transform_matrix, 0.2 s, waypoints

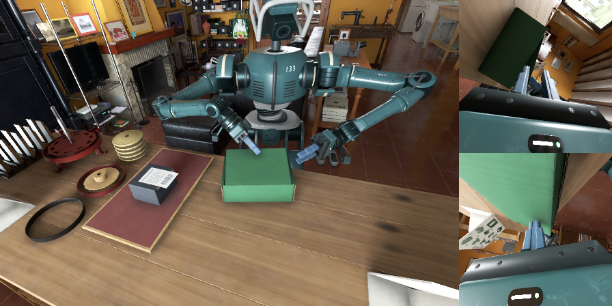R 426 -51 979, 18 68 -71, -93 -11 -35, 0. L 430 101 960, 55 -82 -19, 35 2 94, 26. Base. Camera 1078 -11 1450, -79 -17 -59, -16 98 -6
right matrix: 0.314 -0.932 0.182 0.426 -0.728 -0.113 0.676 -0.051 -0.610 -0.345 -0.714 0.979; gripper: 0.000
left matrix: 0.762 0.347 0.547 0.430 0.578 0.016 -0.816 0.101 -0.292 0.938 -0.188 0.960; gripper: 0.026
base: 0.000 0.000 0.000

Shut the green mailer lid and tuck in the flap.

right matrix: 0.313 -0.932 0.181 0.422 -0.728 -0.113 0.677 -0.052 -0.610 -0.343 -0.714 0.966
left matrix: 0.762 0.347 0.547 0.433 0.578 0.017 -0.816 0.129 -0.292 0.938 -0.188 0.970
